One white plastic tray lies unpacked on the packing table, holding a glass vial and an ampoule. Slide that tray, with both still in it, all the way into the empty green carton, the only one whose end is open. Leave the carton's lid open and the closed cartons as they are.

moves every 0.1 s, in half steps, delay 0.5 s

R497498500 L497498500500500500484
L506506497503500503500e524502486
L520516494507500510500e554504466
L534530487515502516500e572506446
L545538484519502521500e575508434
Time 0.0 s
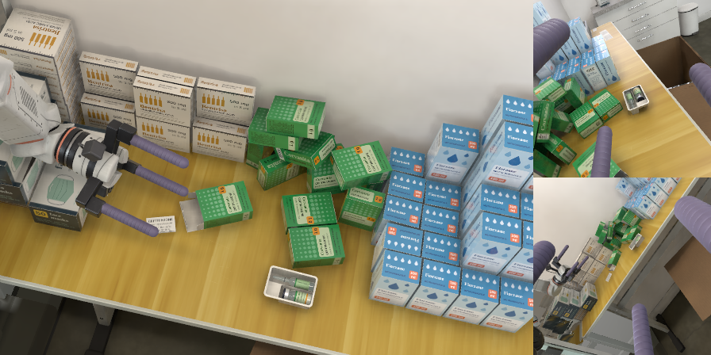C559 R503740233550507586586510449116e389713130 L488752391591507460460512409116e423660373

L550544484519500523500e574512424
L550546484521500525500e573518415
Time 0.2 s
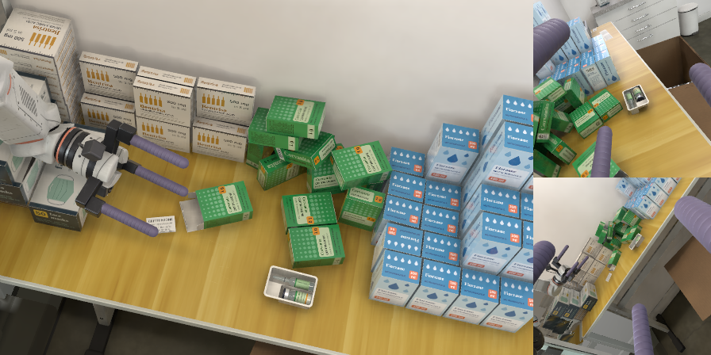C559 R503740233550507586586510449116e389713130 L488752391591507460460512409116e423660373

L550548484522502526500
L550546484522502526500
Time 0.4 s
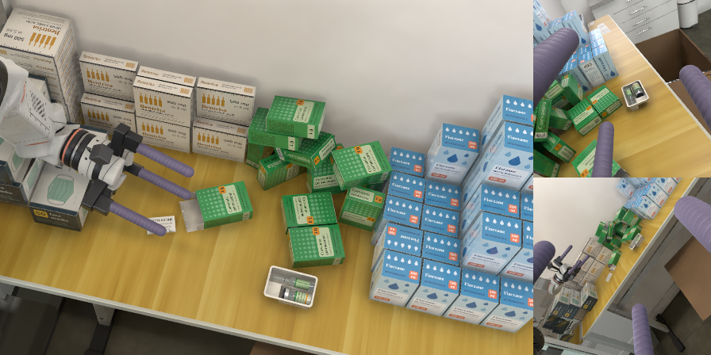C559 R503740234550507586586510449116e389713130 L491755390591513460459513410100e429660370

L550546484522500526500
L550546484522500526500
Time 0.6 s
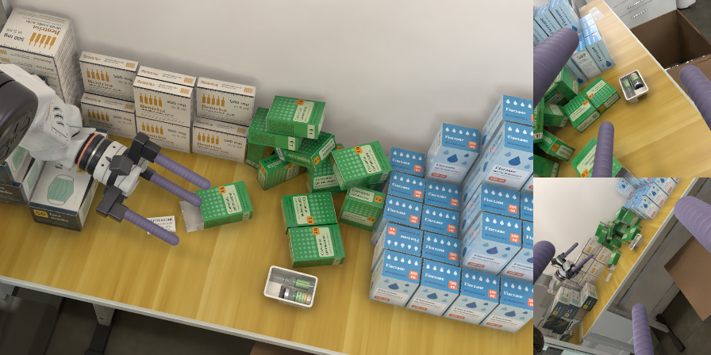C559 R503740233550507586586510449116e389713130 L497760388589524461457516411100e437661363

L550546484522502526500
L549546486524502525500
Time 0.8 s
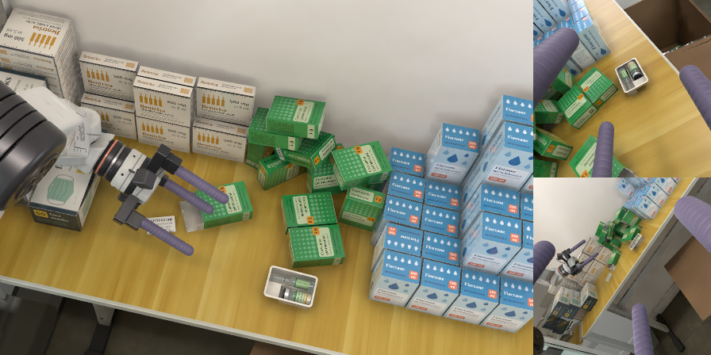C559 R503740233550507586586510449116e389713130 L505767386584539463453520414100e449664350

L549544486524500525500
L550544487522500526500e535558412
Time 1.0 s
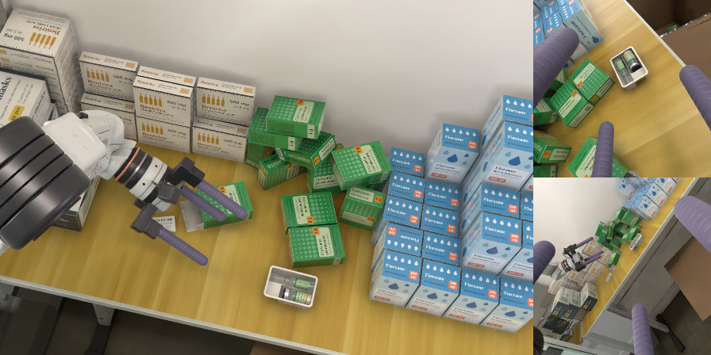C559 R503740233550507586586510449116e389713130 L509771385581547465451521415100e452666345

L546542488521502525500e533562421
L541538489521502522500
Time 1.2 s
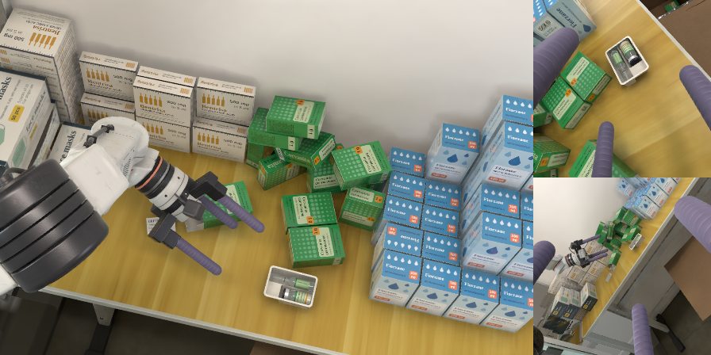C559 R503740233550507586586510449116e388713130 L515776383575558469448523417100e458669335

L532528492516500518500
L521518495510500512500
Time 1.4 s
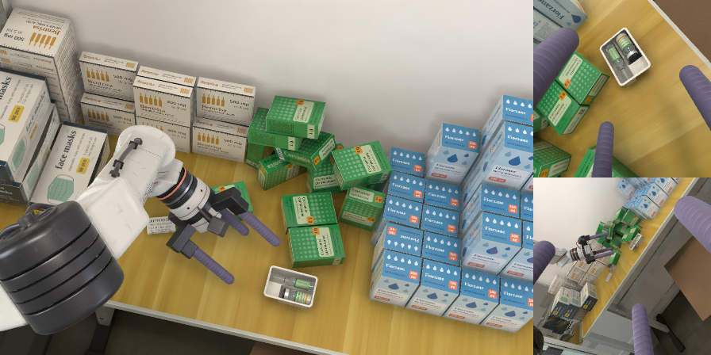C559 R503740233550507586586510449116e388713130 L522783381567570475445525420100e464677322

L513510498506500505500
hold
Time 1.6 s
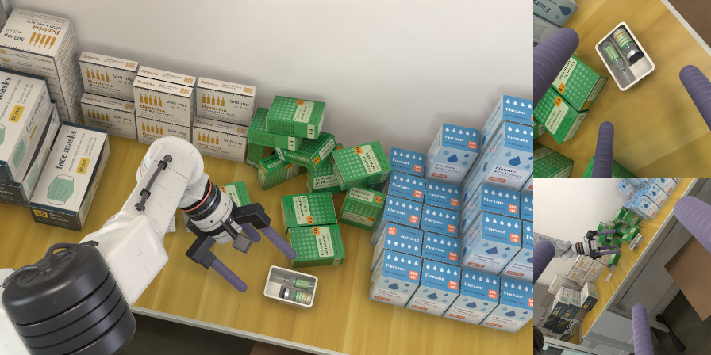C559 R503740233550507586586510449116e388713130 L527787380561576479442525422100e466680317

L499500501
hold
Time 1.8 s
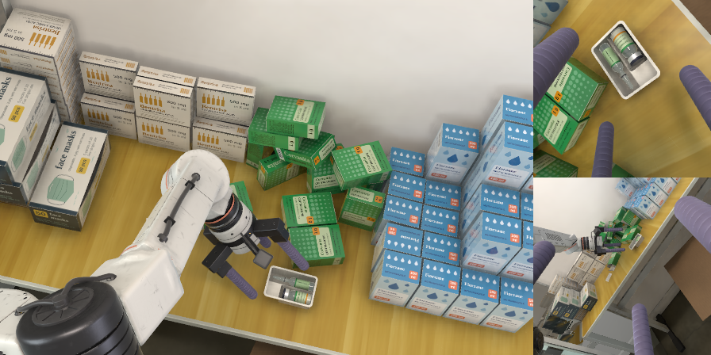C559 R503740233550507586586510449116e388713130 L531791379554583485440526425100e469687310

hold
hold
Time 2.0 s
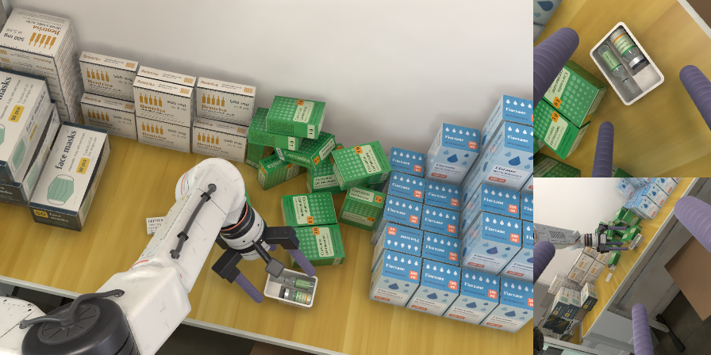C559 R503740233550507586586510449116e388713130 L533792378551585487438526425100e470690307

hold
L496496504
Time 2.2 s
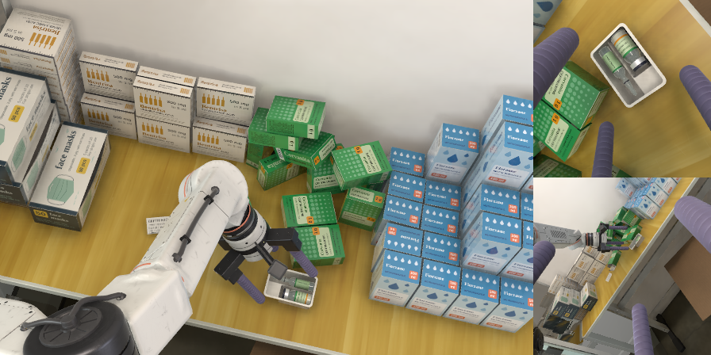C559 R503740233550507586586510449116e388713130 L534793378551585488439526425100e471690306

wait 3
L503516500501500501486
L507530498e518526498
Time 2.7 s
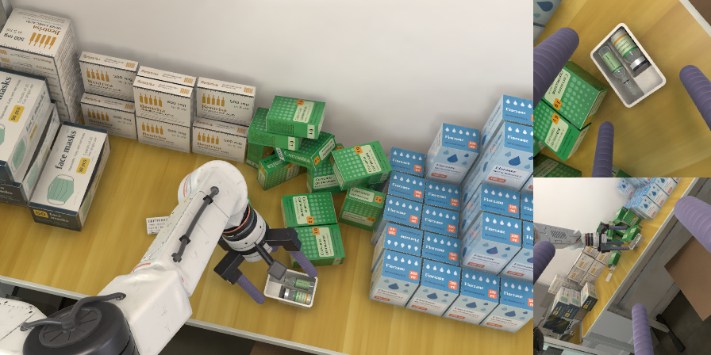C559 R503740233550507586586510449116e388713130 L534793378551585488439526425100e471690306

L510536498e520528499
L510536498e517524505
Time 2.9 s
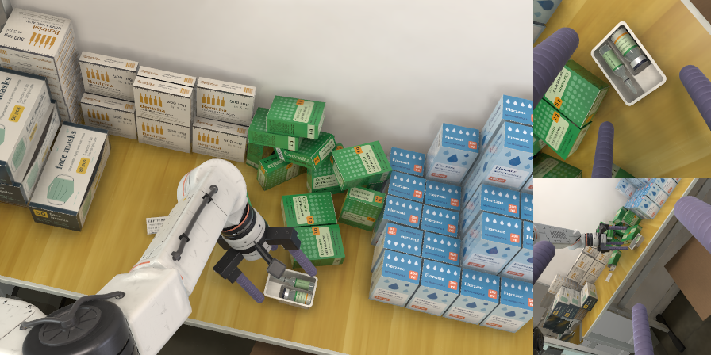C559 R503740233550507586586510449116e388713130 L533792378551585488439526425100e471690306

L507534498e514522505
L506526500e513520504
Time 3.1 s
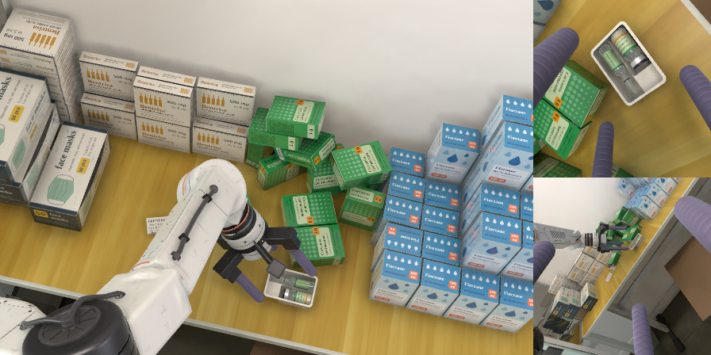C559 R503740233550507586586510449116e388713130 L533792378551585488439526425100e471690306

L503514500
hold
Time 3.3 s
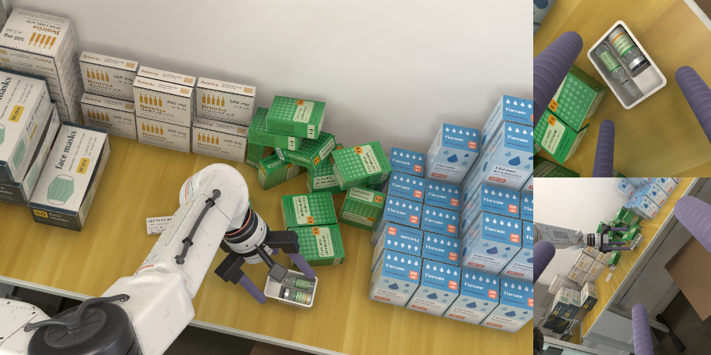C559 R503740233550507586586510449116e388713130 L534796378550586488438526426086e472693306

L499498501
hold
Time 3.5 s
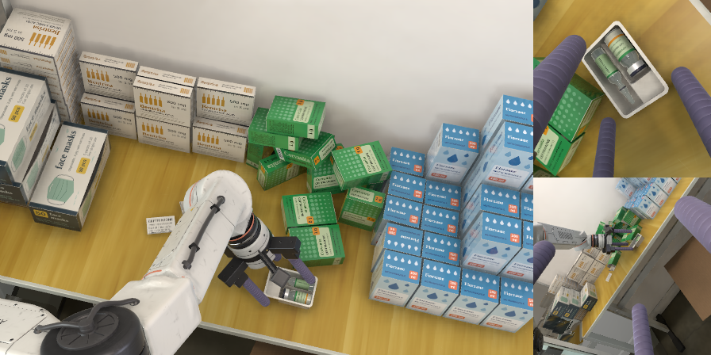C559 R503740233550507586586510449116e388713130 L536800378550586488438526426086e474695307

L499500501500500500480
L500500500
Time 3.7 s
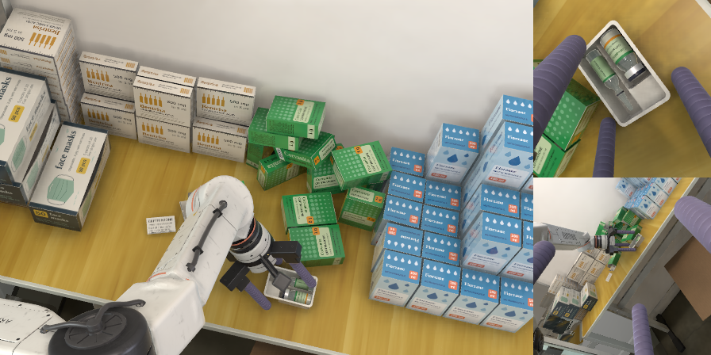C559 R503740233550507586586510449116e388713130 L536804378550586488438526426086e475697307

hold
L500498500
hold
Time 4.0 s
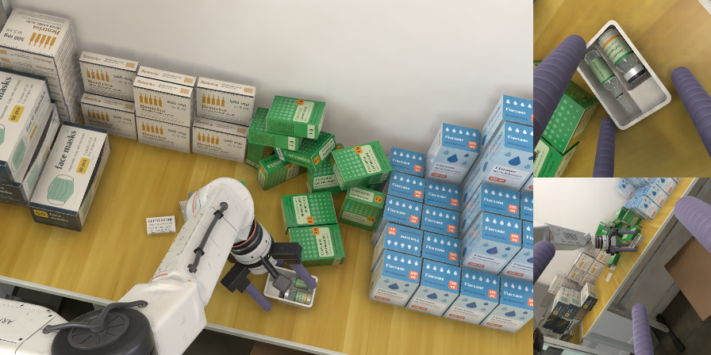C559 R503740233550507586586510449116e388713130 L537804378550586488439526426086e476697307

hold
hold
hold
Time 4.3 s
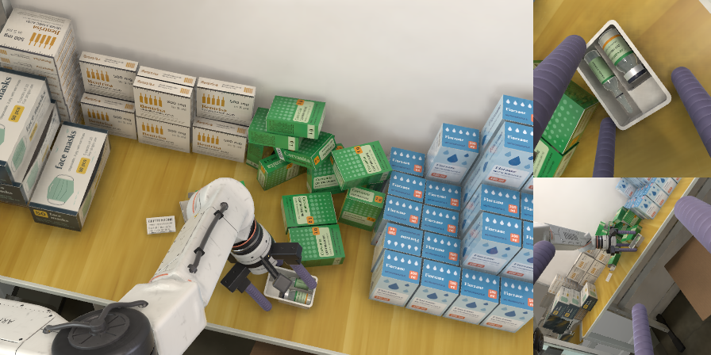C559 R503740233550507586586510449116e388713130 L537804378550586488438526426073e476697307

L488480508500498500500
L474460514500496500500
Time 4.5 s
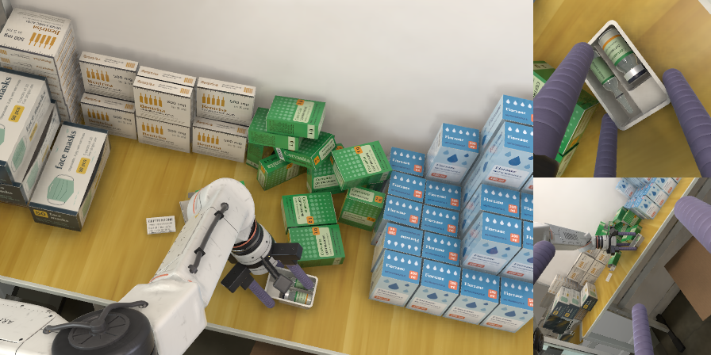C559 R503740233550507586586510449116e388713130 L537804378550586488438526426071e476697307

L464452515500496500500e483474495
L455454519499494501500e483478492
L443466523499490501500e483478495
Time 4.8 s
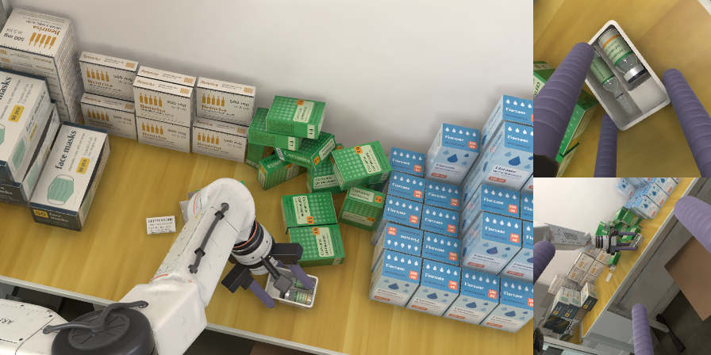C559 R503740233550507586586510449116e388713130 L537804378550586488438526426071e476697307

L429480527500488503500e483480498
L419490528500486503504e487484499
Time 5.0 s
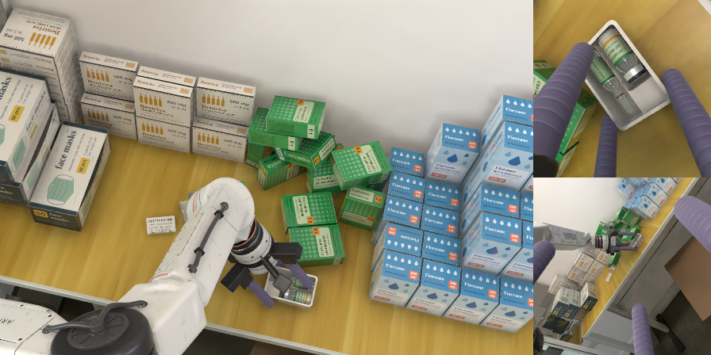C559 R503740233550507586586510449116e388713130 L536803378550586489439526425071e475696307

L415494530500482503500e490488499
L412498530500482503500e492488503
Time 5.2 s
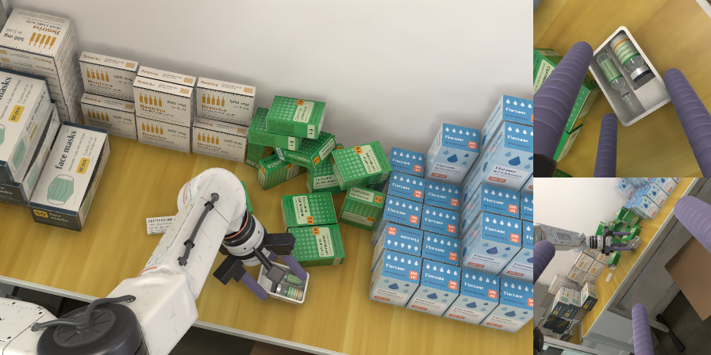C559 R503740233550507586586510449116e388713130 L532797380551586490440526424073e473693307

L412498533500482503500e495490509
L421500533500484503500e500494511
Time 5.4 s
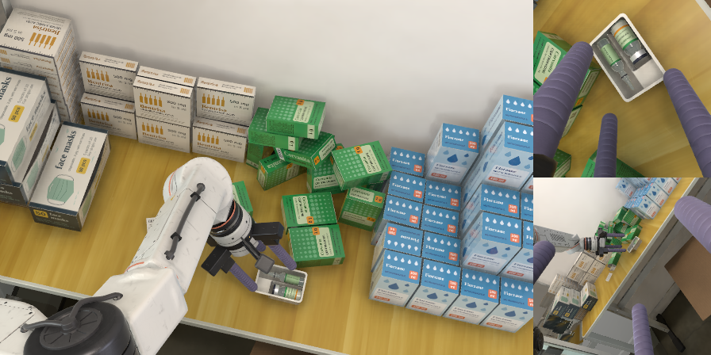C559 R503740233550507586586510449116e388713130 L524793383551586492444526421073e469689306

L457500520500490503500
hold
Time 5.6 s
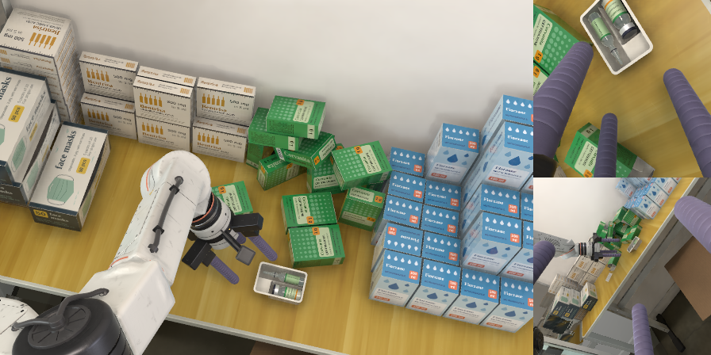C559 R503740233550507586586510449116e388713130 L517792385550586494447525419073e469688306

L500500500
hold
